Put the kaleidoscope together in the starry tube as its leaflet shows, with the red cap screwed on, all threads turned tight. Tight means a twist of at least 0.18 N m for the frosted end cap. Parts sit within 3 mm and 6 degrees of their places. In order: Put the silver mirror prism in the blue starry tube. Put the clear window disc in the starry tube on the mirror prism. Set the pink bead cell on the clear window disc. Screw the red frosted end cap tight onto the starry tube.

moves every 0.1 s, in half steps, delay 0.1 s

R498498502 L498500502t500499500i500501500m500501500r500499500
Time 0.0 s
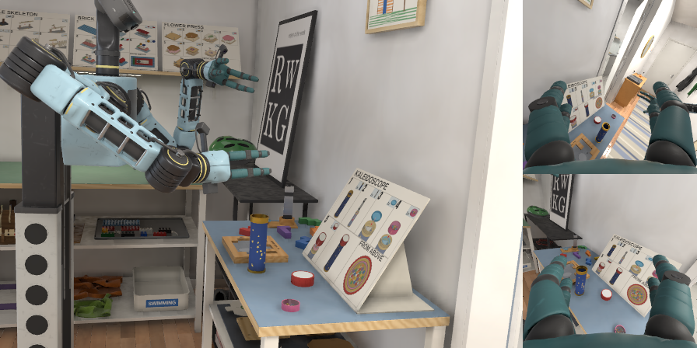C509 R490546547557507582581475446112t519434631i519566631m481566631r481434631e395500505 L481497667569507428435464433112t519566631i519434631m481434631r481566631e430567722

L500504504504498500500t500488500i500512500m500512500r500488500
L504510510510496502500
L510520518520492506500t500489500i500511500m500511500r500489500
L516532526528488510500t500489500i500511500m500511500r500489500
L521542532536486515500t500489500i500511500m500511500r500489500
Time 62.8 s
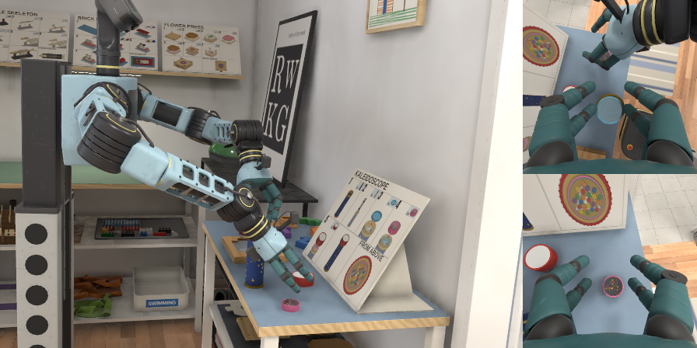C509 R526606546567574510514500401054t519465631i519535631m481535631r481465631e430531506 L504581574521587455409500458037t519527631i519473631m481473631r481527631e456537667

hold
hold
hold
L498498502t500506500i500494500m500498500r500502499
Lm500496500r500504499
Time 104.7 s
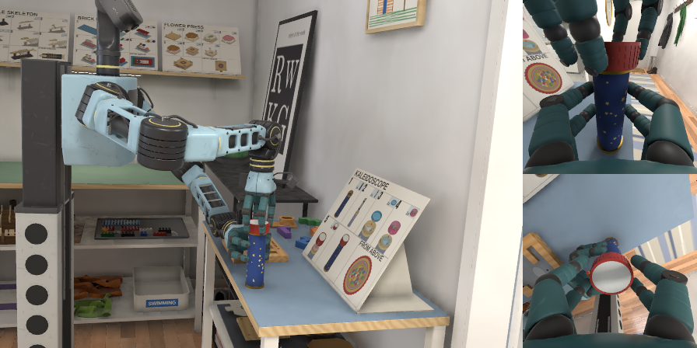C509 R503586577500600500475500403055t519465631i519536631m481536631r481464631e452532519 L502602577542503409409500458036t518527631i519475630m481475630r481526631e442569686

R498498502500434500500
R498498502500394500500
R496500502500372500500
R498498500500364500500
R498498500500364500500
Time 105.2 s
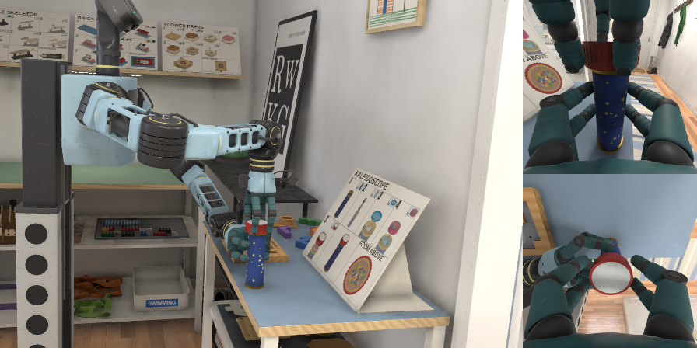C509 R502586577500600500533500406055t519464631i519536631m481536631r481464631e452531519 L502602577542503409409500458036t518527631i519475630m481475630r481526631e442569686

R498498500500386500500e502494500
R498500502500430500500
hold
R498500502500492500500
R498498502t500505500i500495500m500495500r500505500
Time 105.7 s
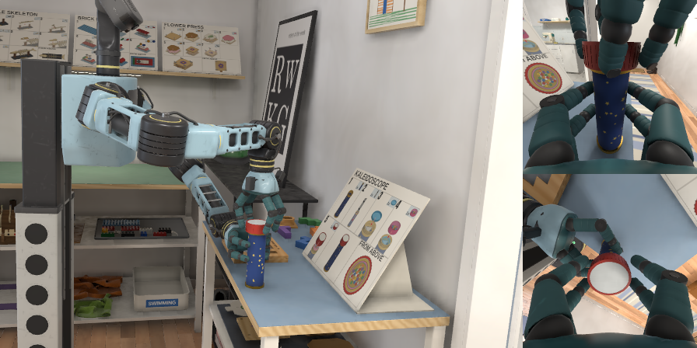C509 R502586577500600500581500441055t519464631i519536631m481536631r481464631e452531519 L502602577542503409409500458036t518527631i519475630m481475630r481526631e442569686

hold
Rt500505500i500495500m500495500
Rt500505500i500495500m500495500r500505500
Rt500504500i500495500m500495500r500501500
Rt500505499i500492499m500491499r500509499
Rt500513496i500479494m500478494r500523494
Rt500522492i500468487m500466487r500535487
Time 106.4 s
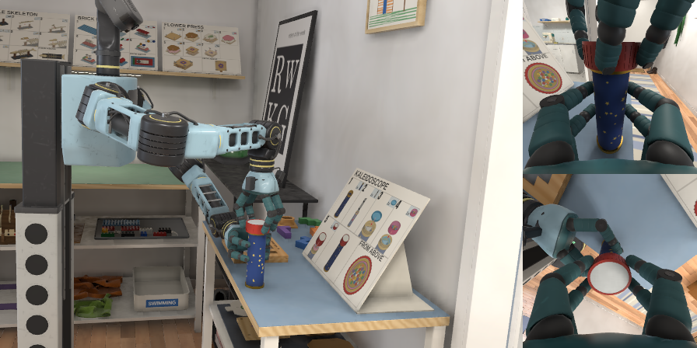C509 R502586577500600500581500442040t519472631i519528631m481530631r481469631e452531519 L502602577542503409409500458036t518527631i519475630m481475630r481526631e442569686

R498498502500514500500t500519494i500472490m500469489r500531489
R498498502500536500500t500515495i500476491m500473491r500527491
R498498502500544500500t499512497i500479493m500476493r500524493
Rt499511497i500481494m500478494r500522494
R498498502500516500500t499510498i500483495m500480495r500520495
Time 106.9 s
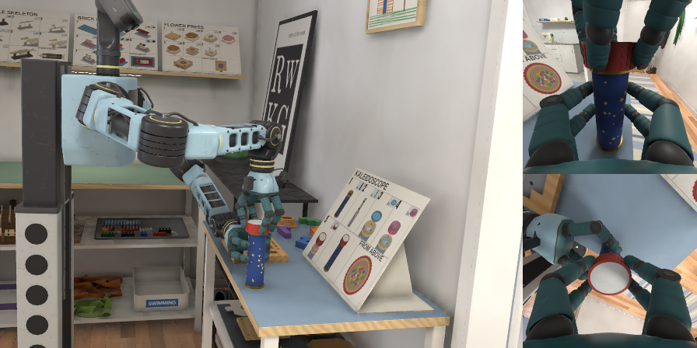C509 R502586577500600500571500429036t519474630i519526630m481529631r481471631e453531519 L502602577541503409409500459036t518526630i519474631m481474631r481526630e442568686

Rt500510498i500484496m500481495r500519495 Li500536483m500536483
Rt500509498i500485496r500518495
Ri500486496
Rt500507498i500489497m500486497r500513497
Rt500502499i500496499m500495499r500505499
Rt500499500i500501500m500501500r500499500
Rt500497500i500503500m500503500r500497500
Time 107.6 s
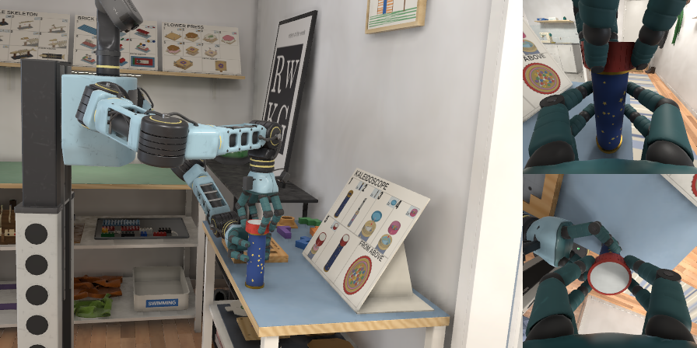C509 R502586577500600500569500427037t519473630i519526630m481530631r481471631e453531519 L502602577541504409409500459036t518526630i519474631m481474631r481526630e443568686

Rt500495500i500505500m500505500r500495500
Rt500489500i500512500m500510500r500490500
Rt500491501i500513500m500508500r500490500
Ri500508500m500505500r500495500
Ri500503500m500501500
